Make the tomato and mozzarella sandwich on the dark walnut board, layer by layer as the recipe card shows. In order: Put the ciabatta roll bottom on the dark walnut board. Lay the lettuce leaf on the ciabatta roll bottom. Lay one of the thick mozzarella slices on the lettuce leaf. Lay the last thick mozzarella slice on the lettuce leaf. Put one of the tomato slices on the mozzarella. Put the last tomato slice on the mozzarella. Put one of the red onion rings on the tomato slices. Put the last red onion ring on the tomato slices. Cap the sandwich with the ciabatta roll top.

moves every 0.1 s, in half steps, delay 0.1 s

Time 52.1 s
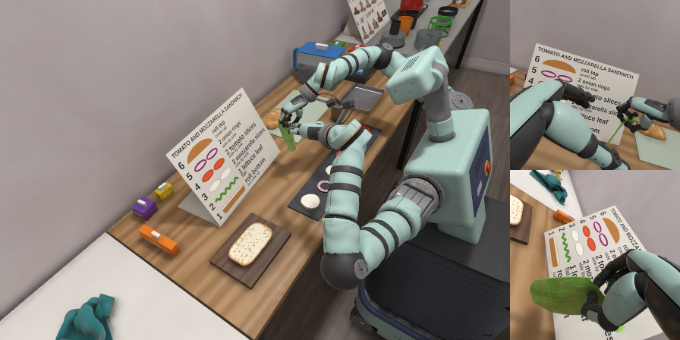C543 R513670480480598493406479472000t515533590i516546592m505537557e602640536 L527644445513549586599495489081t513510603i518411604m503411605e534659341

R498498494 B492545501
B491552500
B490558500
B490562501
B489565501
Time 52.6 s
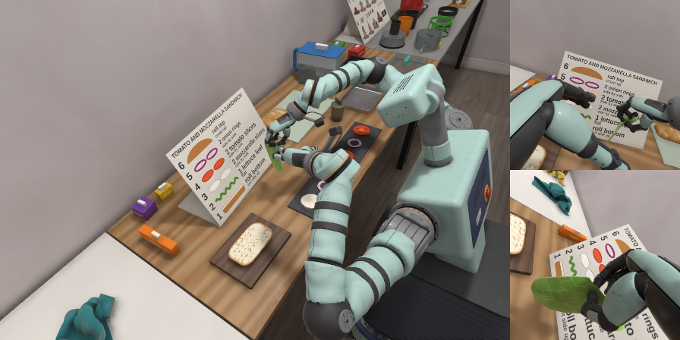C543 R500670454480598494406479472000t515533590i516546592m505537557e590640513 L514644419513549586599494489081t513510603i518411604m503411605e522659318

B488567501
B488567501
B489565501
B489562501
B490558501
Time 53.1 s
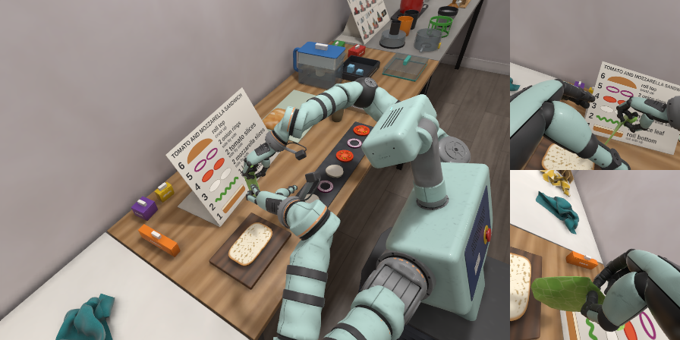C543 R484670420480598494406480471000t515533590i516546592m505537557e573640480 L498644385512548587599494489081t513510603i518411604m503411605e507659284

B491552500
B492545500
B494537501
B495528501
B497519500
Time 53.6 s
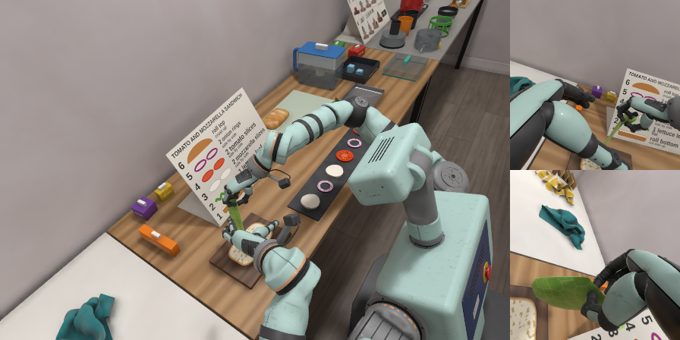C543 R472670397480598494406480471000t515533590i516546592m505537557e561640455 L486644362512548587599494489081t513510603i518411604m503411605e495658260

B499509500
hold
hold
hold
hold
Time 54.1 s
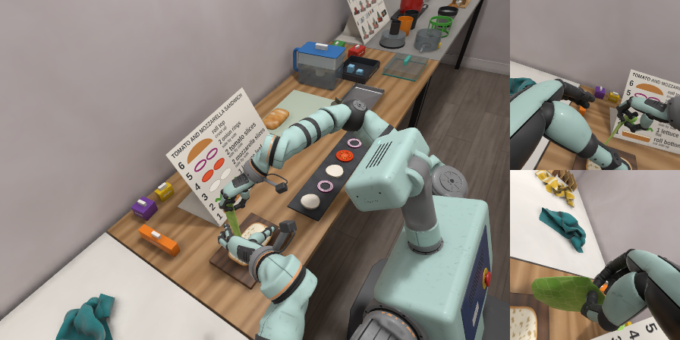C543 R471670395480598493406479471000t515533590i516546592m505537557e559640451 L485644360512549586599494489081t513510603i518411604m503411605e493658255

hold
hold
hold
hold
hold
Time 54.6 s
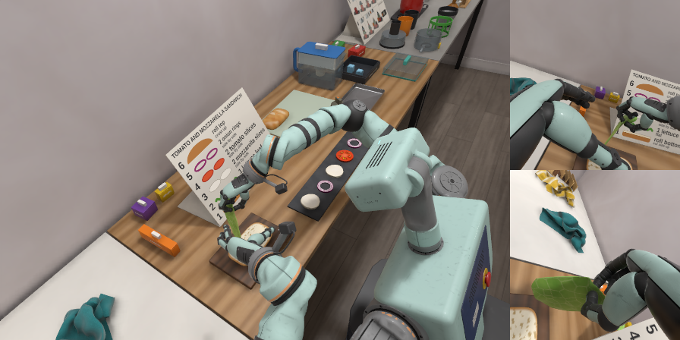C543 R471670394480598494406479471000t515533590i516546592m505537557e559640450 L485644359512549587599494489081t513510603i518411604m503411605e493658255

hold
hold
hold
hold
hold
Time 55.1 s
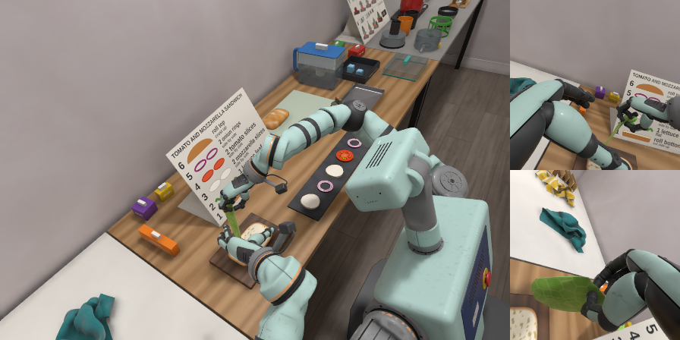C543 R471670394480598494406479471000t515533590i516546592m505537557e559640450 L485644359512549587599494489081t513510603i518411604m503411605e493659255

R503500500
R504514502
R506532501
R507552502
R507564502
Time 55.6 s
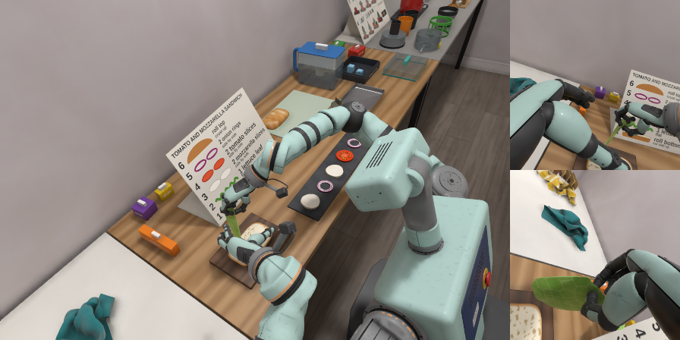C543 R471676395480598494406479471000t515533590i516546592m505537557e559642451 L485644359512549587599494489081t513510603i518411604m503411605e493659255

R510558503
R512544503500500503500
R515532504498502507500
R518526504497500510500
R522520506497500512500
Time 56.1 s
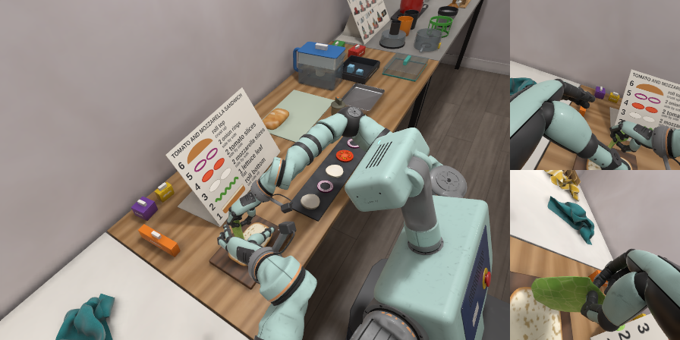C543 R473690395477597493407476472000t515533590i516546592m505537557e559649456 L485644359512549587599494489081t513510603i518411604m503411605e493659255

R525518506497500512500
R525518506498500507500
R525518506498500504500
R525516506498500504500
R525516506498500504500
